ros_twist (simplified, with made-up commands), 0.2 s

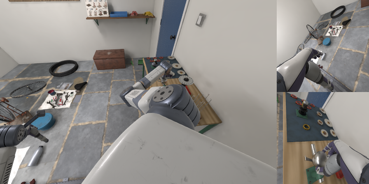R 189 -745 105, 0 0 -100, -14 -99 0, 33, tips 15 14 124, 16 80 126, 6 43 72, -9 40 64, -21 39 57. L 622 50 144, 0 0 -100, -100 0 0, 96, tips 15 12 123, 21 -106 124, 4 -106 125, -13 -107 122, -28 -104 102. Base. Head -61 49. Camera 87 -68 663, 32 -58 -75, -88 -48 0

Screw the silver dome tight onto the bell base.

right_twist: {linear: {x: 0.000, y: 0.003, z: -0.003}, angular: {x: -0.02, y: -0.03, z: -1.89}}
right_gripper: {position: 0.018}
right_thumb: {thumb_x: 0.001, thumb_y: 0.014, thumb_z: -0.005}
right_index: {index_x: 0.000, index_y: -0.016, index_z: -0.005}
right_middle: {middle_x: -0.001, middle_y: 0.000, middle_z: -0.012}
right_ring: {ring_x: 0.000, ring_y: 0.000, ring_z: -0.017}
right_little: {little_x: 0.000, little_y: 0.005, little_z: -0.011}
left_twist: {linear: {x: 0.000, y: 0.000, z: 0.000}, angular: {x: 0.00, y: 0.00, z: 0.00}}
left_gripper: {position: 0.096}
left_thumb: {thumb_x: 0.000, thumb_y: 0.000, thumb_z: 0.000}
left_index: {index_x: 0.000, index_y: 0.000, index_z: 0.000}
left_middle: {middle_x: 0.000, middle_y: 0.000, middle_z: 0.000}
left_ring: {ring_x: 0.000, ring_y: 0.000, ring_z: 0.000}
left_little: {little_x: 0.000, little_y: 0.000, little_z: 0.000}
cmd_vel: {linear: {x: 0.000, y: 0.000}, angular: {z: 0.00}}
head: {pan: 0.00, tilt: 0.00}
